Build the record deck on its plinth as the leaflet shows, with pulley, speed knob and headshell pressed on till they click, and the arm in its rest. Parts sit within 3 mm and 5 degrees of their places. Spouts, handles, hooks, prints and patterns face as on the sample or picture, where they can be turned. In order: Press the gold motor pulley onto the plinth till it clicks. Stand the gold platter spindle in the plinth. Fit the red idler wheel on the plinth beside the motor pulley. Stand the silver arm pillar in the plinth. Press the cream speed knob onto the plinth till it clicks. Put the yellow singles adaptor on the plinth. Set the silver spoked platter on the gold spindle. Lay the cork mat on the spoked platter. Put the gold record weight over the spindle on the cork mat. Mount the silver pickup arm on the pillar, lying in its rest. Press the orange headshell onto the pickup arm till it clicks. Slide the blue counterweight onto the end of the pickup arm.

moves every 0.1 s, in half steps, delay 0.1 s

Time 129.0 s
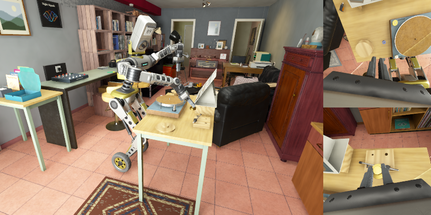C522 R559610543567574498497500400023e460551514 L541572667501600500434501425009e522528735

R463484597500472500500
R464486595500472500500
R462486595500470500500
R462488595500470500500e513490506
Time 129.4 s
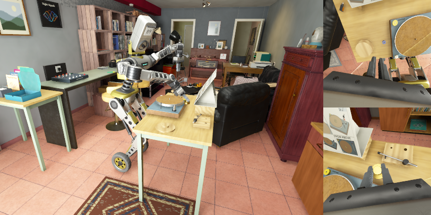C522 R551607564566574512518500402023e460549514 L541572667501600500434501425009e522528735

R462490595500472500500e521488511
R461494597500472500500
R460502594500472500500
R460508594502472501500
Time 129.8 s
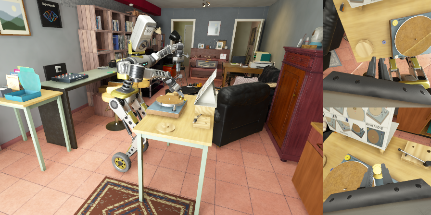C522 R542605585562575525538500408023e464548516 L541572667501600500434501425009e522528735

R461514592502472501500e535506520
R461516590500472500500
R465518579500474500500
R471518568500478500500
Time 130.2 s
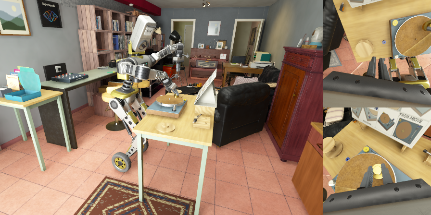C522 R534609605555575538557500418023e472550520 L541572667501600500434501425009e522528735

R479514550500484500500
R484508535500490500500
R489504520501494498500
R494502511
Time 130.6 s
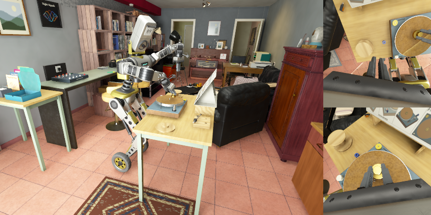C522 R530612615551575543565500424023e477553525 L541572667501600500434501425009e522528735

hold
hold
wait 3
R494498498
R488498498
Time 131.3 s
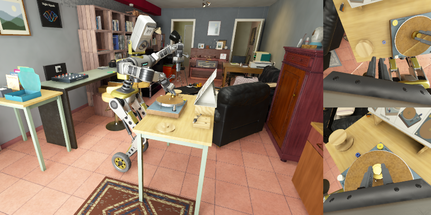C522 R529612615551574544566500425023e478554525 L541572667501600500434501425009e522528735

R480500496e492496493
R476500496
R476500496502500501500
R478502497
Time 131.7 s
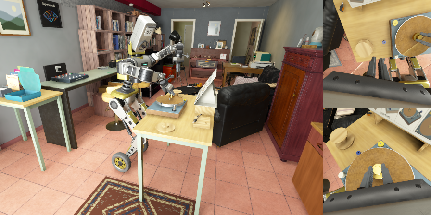C522 R525613615551574544566500424023e476554524 L541572667501600500434501425009e522529735

R484506497
R490508499
R496510501
R498510499
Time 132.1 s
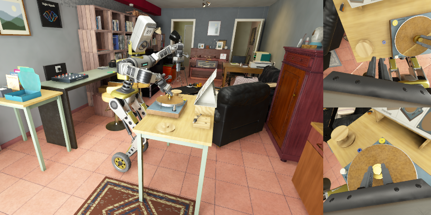C522 R522614614551574544566500424023e474556522 L541572667501600500434501425009e522528735

R500510500
R500510500
R498510499
R498506499
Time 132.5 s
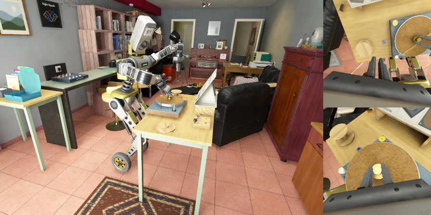C522 R522616614550574544565500424023e474558522 L541572667501600500434501425009e522528735

R500504500
hold
R500500500
hold
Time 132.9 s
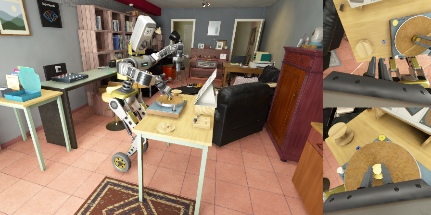C522 R522618614550574544566500424023e474560523 L541572667501600500434501425009e522528735

hold
R500500500500500500513
hold
R500498500
hold
R501496498
